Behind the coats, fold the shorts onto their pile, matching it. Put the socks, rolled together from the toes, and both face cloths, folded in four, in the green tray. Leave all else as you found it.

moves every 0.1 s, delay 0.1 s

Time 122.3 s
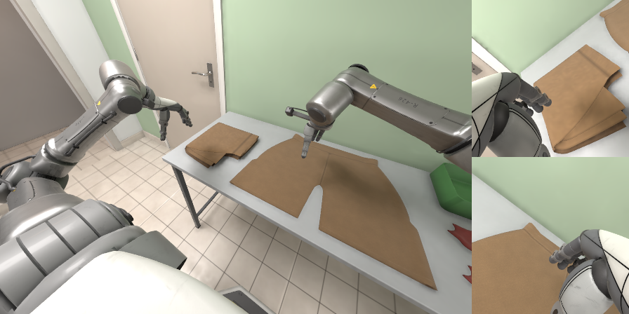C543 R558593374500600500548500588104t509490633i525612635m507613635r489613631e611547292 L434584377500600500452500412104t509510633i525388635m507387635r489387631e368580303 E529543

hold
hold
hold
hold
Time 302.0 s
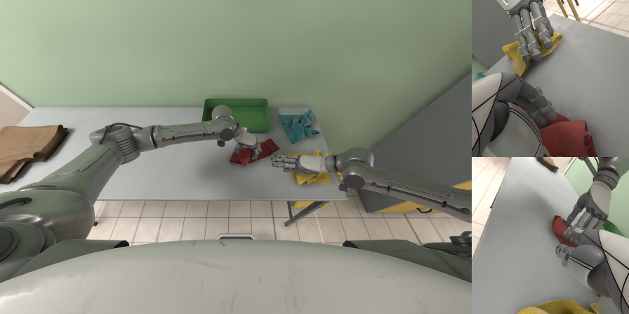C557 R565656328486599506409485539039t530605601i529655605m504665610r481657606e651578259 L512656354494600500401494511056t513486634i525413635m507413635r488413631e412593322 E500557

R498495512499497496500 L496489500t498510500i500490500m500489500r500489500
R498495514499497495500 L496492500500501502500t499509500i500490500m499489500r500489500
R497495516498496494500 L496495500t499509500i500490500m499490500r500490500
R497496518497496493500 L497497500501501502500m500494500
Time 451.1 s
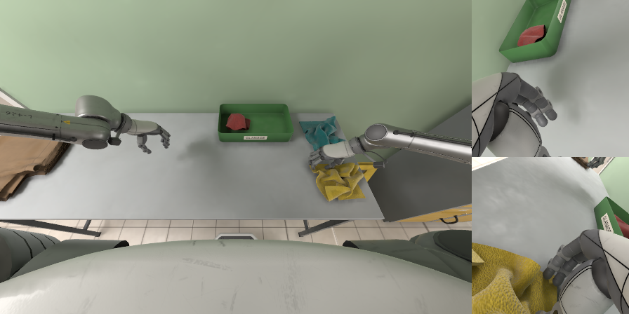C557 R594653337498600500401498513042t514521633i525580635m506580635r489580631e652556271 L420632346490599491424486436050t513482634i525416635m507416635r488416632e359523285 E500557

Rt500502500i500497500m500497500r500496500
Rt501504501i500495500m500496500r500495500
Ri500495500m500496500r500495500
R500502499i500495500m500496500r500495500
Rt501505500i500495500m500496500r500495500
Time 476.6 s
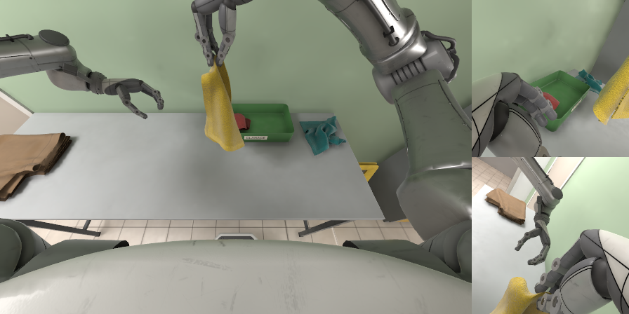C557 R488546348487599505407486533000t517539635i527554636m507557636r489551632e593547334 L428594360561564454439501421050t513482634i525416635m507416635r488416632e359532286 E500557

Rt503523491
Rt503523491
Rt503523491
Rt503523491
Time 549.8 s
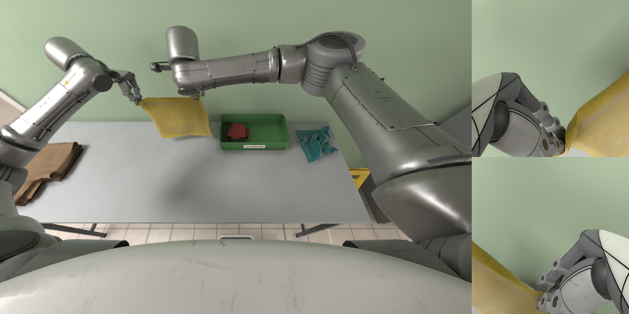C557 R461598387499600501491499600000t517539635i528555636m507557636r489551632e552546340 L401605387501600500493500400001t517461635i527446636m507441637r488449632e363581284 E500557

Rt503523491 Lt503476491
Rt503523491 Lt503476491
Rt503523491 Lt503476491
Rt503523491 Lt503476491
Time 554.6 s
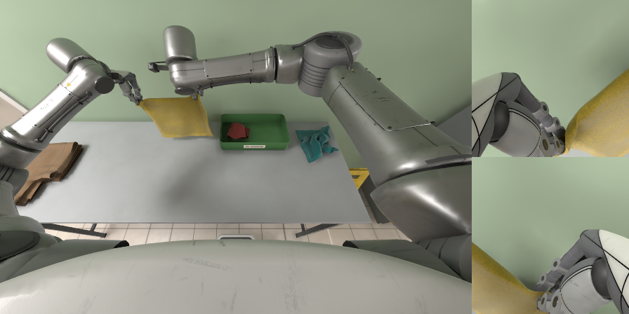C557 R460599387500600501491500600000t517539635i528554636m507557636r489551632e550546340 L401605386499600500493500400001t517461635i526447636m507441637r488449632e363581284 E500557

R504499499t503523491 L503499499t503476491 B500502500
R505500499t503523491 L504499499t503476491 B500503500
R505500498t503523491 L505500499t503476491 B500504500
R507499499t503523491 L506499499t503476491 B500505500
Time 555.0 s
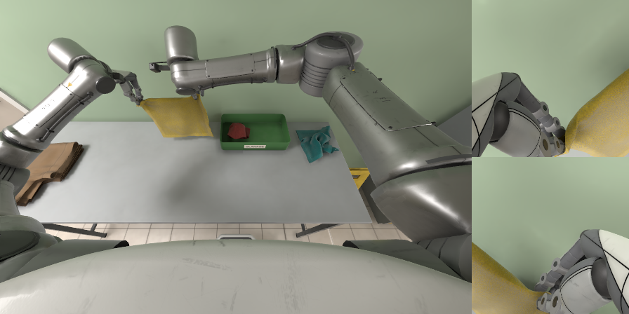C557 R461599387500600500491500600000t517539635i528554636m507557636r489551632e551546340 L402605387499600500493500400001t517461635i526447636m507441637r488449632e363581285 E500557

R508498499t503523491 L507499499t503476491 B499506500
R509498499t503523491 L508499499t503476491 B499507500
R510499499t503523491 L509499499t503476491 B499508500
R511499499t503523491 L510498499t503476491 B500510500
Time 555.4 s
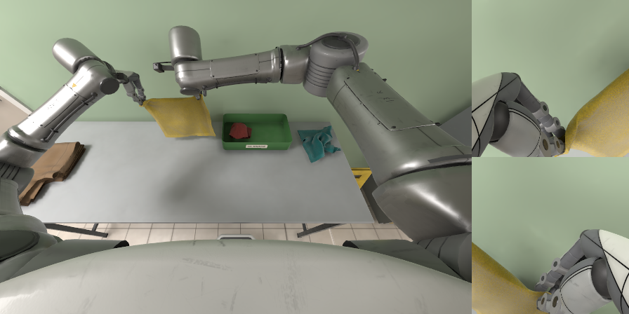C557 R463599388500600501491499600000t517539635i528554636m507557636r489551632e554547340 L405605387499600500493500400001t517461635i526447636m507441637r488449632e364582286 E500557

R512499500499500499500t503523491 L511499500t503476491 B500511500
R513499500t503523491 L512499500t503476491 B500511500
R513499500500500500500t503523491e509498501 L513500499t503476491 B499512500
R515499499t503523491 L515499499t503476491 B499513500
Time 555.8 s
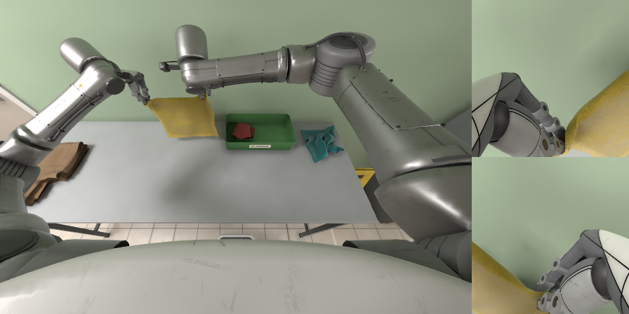C557 R468599388501600500491500600000t517539635i528554636m507557636r489551632e558547340 L409605387499600500493500400001t517461635i526447636m507441637r488449632e366583288 E500557

R516498499t503523491 L515498499t503476491 B499514500
R516499499t503523491 L515498499t503476491 B499514500
R517499500t503523491 L516499500t503476491 B499515500
R517499500t503523491 L517499500t503476491 B499515500
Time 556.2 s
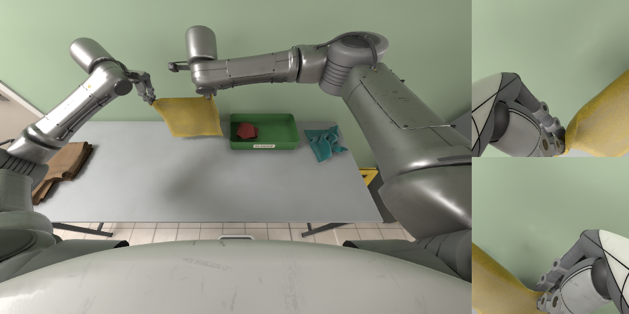C557 R474599388500600500491500600000t517539635i528554636m507557636r489551632e565547340 L416605387499600500493500400001t517461635i526447636m507441637r488449632e369584291 E500557

R518498500t503523491 L517499500t503476491 B499516500
R518498499t503523491 L518499500t503476491 B499517500
R519499499t503523491 L518499499t503476491 B499517500
R519500500t503523491e515497499 L518499499t503476491 B499517500
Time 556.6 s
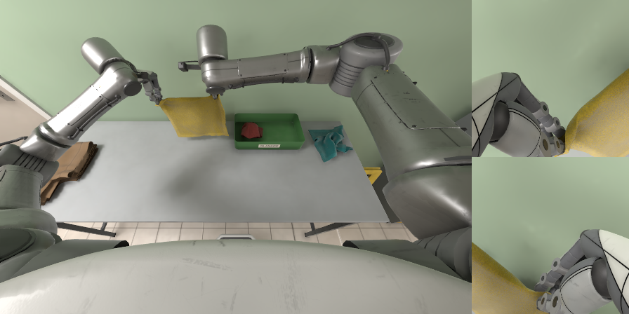C557 R481599389500600500491500600000t517539635i528554636m507557636r489551632e571547339 L422605388499600500493500400001t517461635i526447636m507441637r488449632e372586295 E500557

R520499500t503523491e515498499 L519499500t503476491 B499518500
R520498500t503523491e515499498 L519498500t503476491 B499518500
R520499500t503523491 L519499500t503476491 B499518500
R520499500t503523491 L519499500t503476491 B499518500
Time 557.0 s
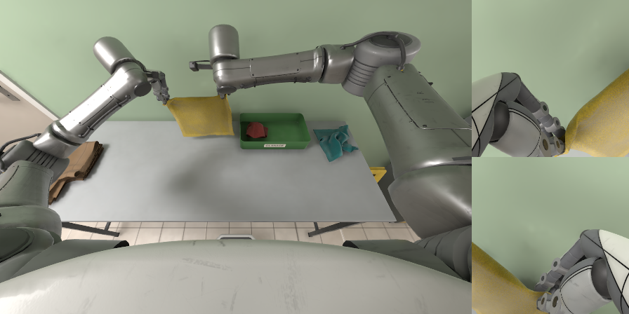C557 R489599389500600500491500600000t517539635i528554636m507557636r489551632e578546338 L430605388499600500493500400001t517461635i526447636m507441637r488449632e376587299 E500557

R520498500t503523491 L520499500t503476491 B499518500
R519499500t503523491 L519499500t503476491 B499518500
R519499499t503523491 L518499500t503476491 B499518500
R520499499t503523491 L518499500t503476491e509499510 B499518500
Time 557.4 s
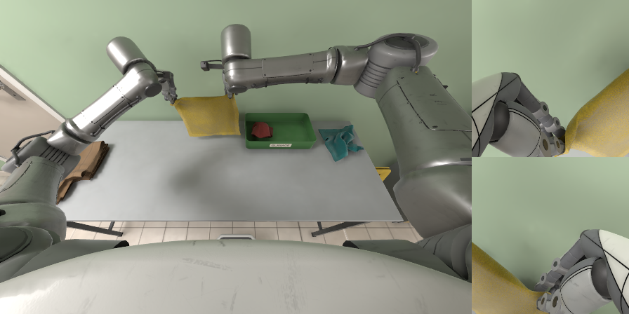C557 R495599390500600500491500600000t517539635i528554636m507557636r489551632e584546337 L436605389499600500493500400001t517461635i526447636m507441637r488449632e380588302 E500557

R519499499t503523491 L518499499t503476491 B499517500
R519499500t503523491 L518499499t503476491 B499517500
R518499500t503523491 L518498500t503476491 B499516500
R518499500t503523491 L517499500t503476491 B499516500
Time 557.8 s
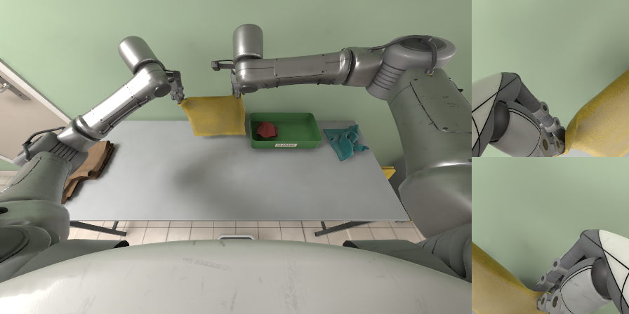C557 R503599390500600500491500600000t517539635i528554636m507557636r489551632e591546335 L445605389499600500493500400001t517461635i526447636m507441637r488449632e384588306 E500557

R517499500t503523491e513497497 L516499500t503476491 B499515501
R517498500t503523491 L516499500t503476491 B499515500
R515498499t503523491 L514499500t503476491 B499514500
R515499499t503523491 L514499499t503476491 B499514500
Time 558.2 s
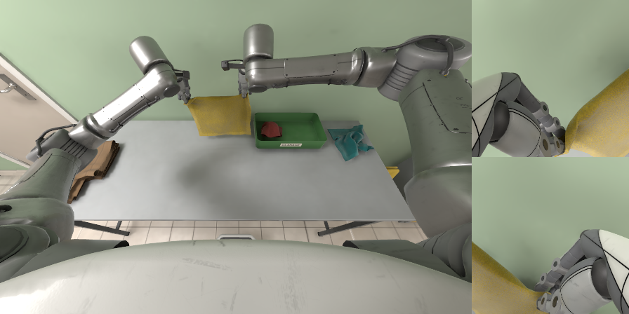C557 R510599391500600500491500600000t517539635i528554636m507557636r489551632e597545333 L451605390499600500493500400001t517461635i526447636m507441637r488449632e388589310 E500557

R514499500t503523491 L513499499t503476491 B499513500
R513499500t503523491 L512499499t503476491 B499512500
R512499499t503523491 L511499500t503476491 B499511500
R511499499t503523491 L511499500t503476491 B500510500
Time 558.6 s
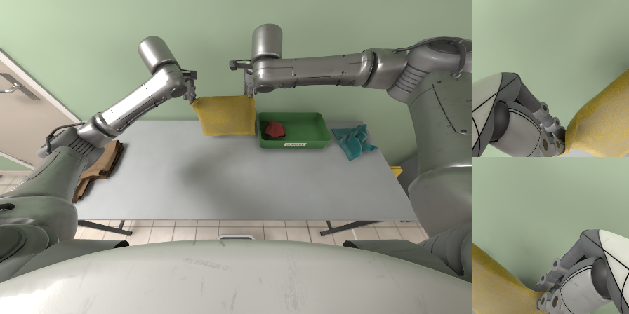C557 R514599391500600500491500600000t517539635i528554636m507557636r489551632e601545331 L456605390499600500493500400001t517461635i526447636m507441637r488449632e391589312 E500557

R510499499t503523491 L509499499t503476491 B500509500
R508499500t503523491 L508499499t503476491 B500508500
R508499499t503523491 L507499499t503476491 B499507500
R507498499t503523491 L506499499t503476491 B499506500
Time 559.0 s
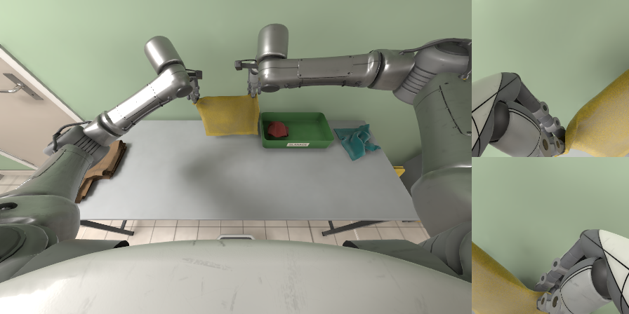C557 R518599391500600500491500600000t517539635i528554636m507557636r489551632e603545329 L459605390499600500493500400001t517461635i526447636m507441637r488449632e394590313 E500557

R506499499t503523491 L505499499t503476491 B500505500
R504499499t503523491 L504499499t503476491 B500503500
R503499499t503523491 Lt503476491 B500502500
Rt503523491 L501499499t503476491
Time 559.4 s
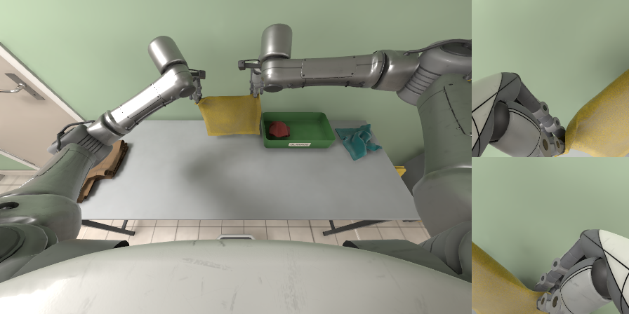C557 R519599391500600500491500600000t517539635i528554636m507557636r489551632e605545329 L461605390499600500493500400001t517461635i526447636m507441637r488449632e395590314 E500557

Rt503523491 Lt503476491
Rt503523491 Lt503476491
R501499499t503523491 Lt503476491
Rt503523491 Lt503476491
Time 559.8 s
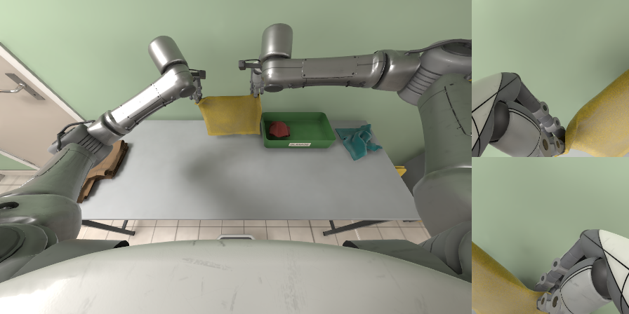C557 R520599391500600500491500600000t517539635i528554636m507557636r489551632e605545329 L461605390499600500493500400001t517461635i526447636m507441637r488449632e395590314 E500557

Rt503523491 Lt503476491
Rt503523491 Lt503476491
Rt503523491 Lt503476491
Rt503523491 Lt503476491
Rt503523491 Lt503476491
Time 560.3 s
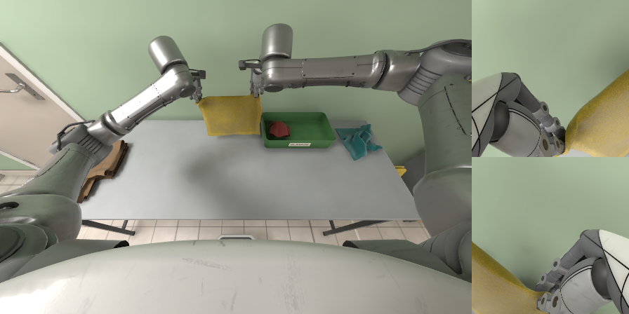C557 R520599391500600500491500600000t517539635i528554636m507557636r489551632e605545329 L461605390499600500493500400001t517461635i526447636m507441637r488449632e395590314 E500557

Rt503523491 Lt503476491
Rt503523491 L500499499t503476491
R500499499t503523491 Lt503476491
R499501502t503523491 L499499501t503476491
R499503505t503523491 L498500504t503476491
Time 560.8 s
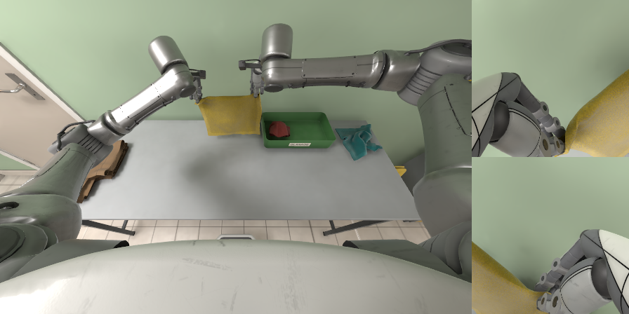C557 R519599392500600500491500600000t517539635i528554636m507557636r489551632e604546329 L461605391499600500493500400001t517461635i526447636m507441637r488449632e395590315 E500557

R498506509t503523491 L497501509t503476491
R496508512t503523491 L496502512t503476491
R495513516500501500500t503523491 L495503513500499499500t503476491
R494517516t503523491 L494506513t503476491
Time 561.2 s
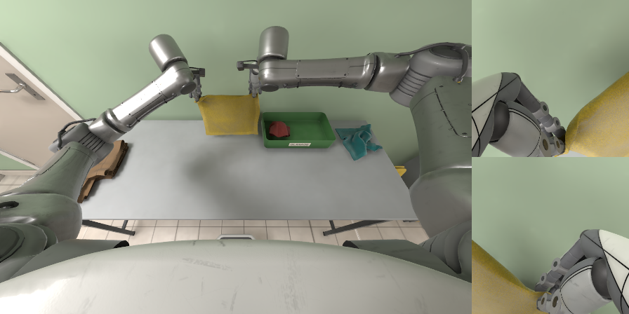C557 R518603397500600500491500600000t517539635i528554636m507557636r489551632e601548331 L459606395499600500493500400001t517461635i526447636m507441637r488449632e396589315 E500557

R494522511501501500500t503523491 L494510509t503476491
R496524503t503523491 L496514502t503476491
R499522491t503523491 L499515490t503476491
R500517480t503523491e504512497 L500515481t503476491
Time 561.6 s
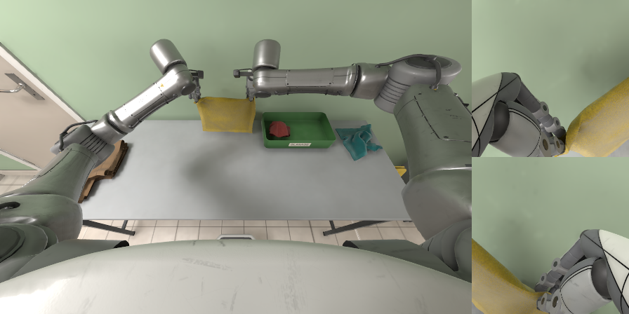C557 R516612399501600500492500600000t517539635i528554636m507557636r489551632e598555331 L458612397500600500494500400001t517461635i526447636m507441637r488449632e395592313 E500557

R500514474t503523491e507508496 L500515476t503476491
R500514474t503523491 L500515475t503476491
R501516475t503523491 L500515475t503476491
R501515475t503523491 L500514476t503476491
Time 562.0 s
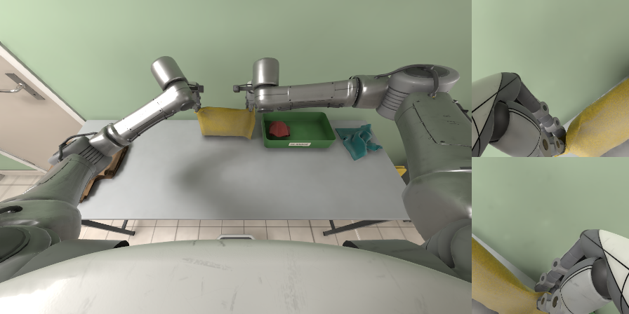C557 R516618389500600501492499600000t517539635i528554636m507557636r489551632e602558330 L458618387500600501494501400001t517461635i526447636m507441637r488449632e392597307 E500557

R501515475t503523491 L500514476t503476491
R500515474t503523491 L500515476t503476491
R500516475t503523491 L500516476t503476491
R500517476t503523491e503512496 L500517477t503476491e494509486
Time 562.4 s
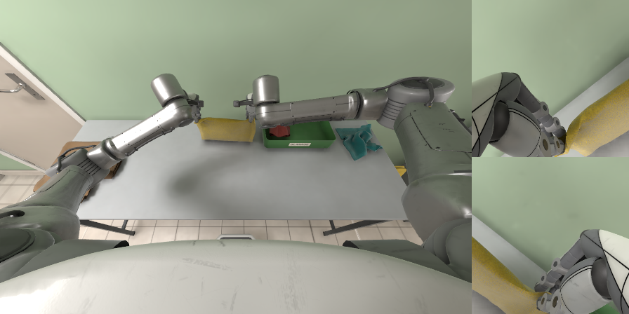C557 R516624380500600501492499600000t517539635i528554636m507557636r489551632e603562328 L458624379500600501494501400001t517461635i526447636m507441637r488449632e390601302 E500557

R500518478t503523491e502512496 L501519478t503476491
R500519479t503523491e501514496 L500519480t503476491
R500521479t503523491e502516495 L500521480t503476491
R501521480t503523491e501516495 L500520480t503476491
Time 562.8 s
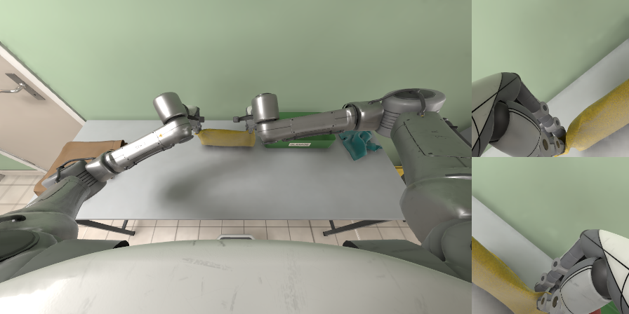C557 R516633371500600501492499600000t517539635i528554636m507557636r489551632e605570326 L458633370500600500494500400001t517461635i526447636m507441637r488449632e387607294 E500557

R501520479t503523491 L500520480t503476491
R501519479t503523491 L500520480t503476491
R501520479t503523491 L500520479t503476491
R500520479t503523491 L501519479t503476491
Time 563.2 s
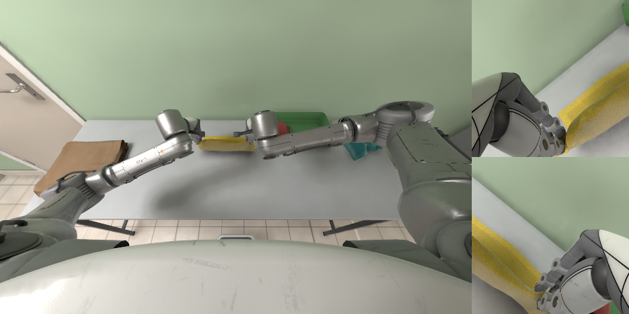C557 R516642362500600501492499600000t517539635i528554636m507557636r489551632e606577323 L458642362500600500494500400001t517461635i526447636m507441637r488449632e385612286 E500557

R500517481t503523491 L500517482t503476491
R500514483t503523491 L500514485t503476491
R501510488t503523491e500506497 L500510488t503476491
R501508491t503523491 L501507491t503476491
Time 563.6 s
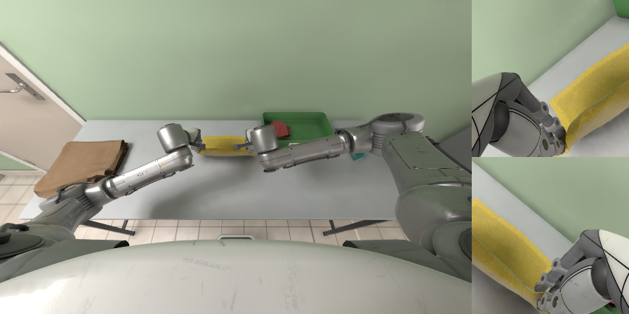C557 R516648356500600501492500600000t517539635i528554636m507557636r489551632e606582321 L458648356500600500494500400001t517461635i526447636m507441637r488449632e385615281 E500557

R501504495t503523491 L500504494t503476491
Rt503523491 Lt503476491
Rt503523491 L500499499t503476491
Rt503523491 Lt503476491
Rt503523491 Lt503476491
Rt503523491 Lt503476491
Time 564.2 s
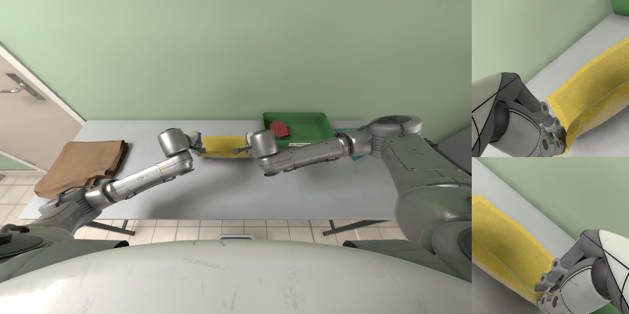C557 R516650355500600500492500600000t517539635i528554636m507557636r489551632e606583321 L458649354500600500494500400001t517461635i526447636m507441637r488449632e385617279 E500557

R500498501t503523491 L500498501t503476491
R500497504501500500500t503523491 L500497504501500500500t503476491
R501496507503500501500t503523491 L500496508503500500500t503476491
R501495509504500501500t503523491 L500496511504500500500t503476491
R501496512505500500500t503523491 L500497515505499500500t503476491
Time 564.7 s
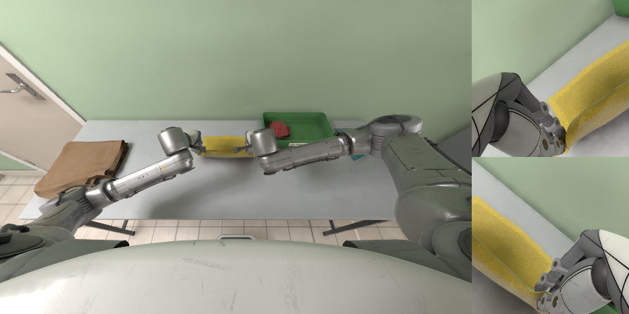C557 R516649357500600503492497600000t517539635i528554636m507557636r489551632e606583320 L458648357500600503494502400001t517461635i526446636m507441637r488449632e385616280 E500557

R500497515505501500500t503523491 L500498518506499499500t503476491
R501499517506501501500t503523491 L500500519507500499500t503476491
R501501516507500501500t503523491e499502500 L500502518507500500500t503476491e502500503
R501505515508500501500t503523491e498504500 L500505517507500500500t503476491
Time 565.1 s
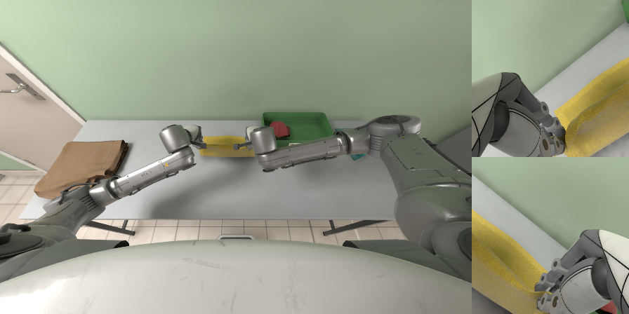C557 R516648364499599510493490599000t517539635i528554636m507557636r489551632e606584321 L458648365501599511494511401001t517461635i526446636m507441637r488449632e387617281 E500557

R501508514508500500500t503523491 L500507517508500499500t503476491
R501510512507500500500t503523491 L500510516508500499500t503476491
R501511512507500501500t503523491 L500512515508500500500t503476491
R501514511508500501500t503523491 L501514513508500500500t503476491
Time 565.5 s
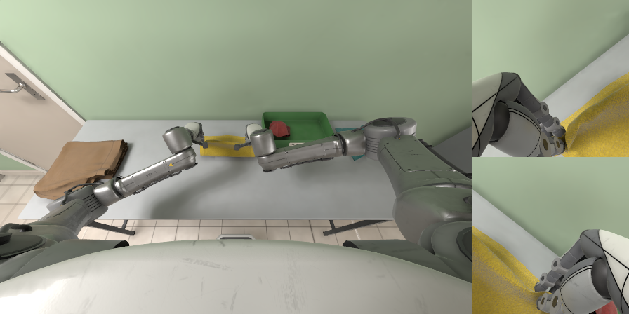C557 R516651371499598520493480598000t517540635i528554636m507557636r489551632e604587320 L458651373501598520494521402001t517461635i526446636m507441637r488449632e389619281 E500557

R501515510508500501500t503523491 L501514513508500499500t503477491
R501515509508500501500t503523491 L500515513509500499500t503477491
R501516509508499501500t503523491 L500515512509500499500t503477491
R501515507508500500500t503523491m499491496e495512495 L500515509508500499500t503477491i495513494
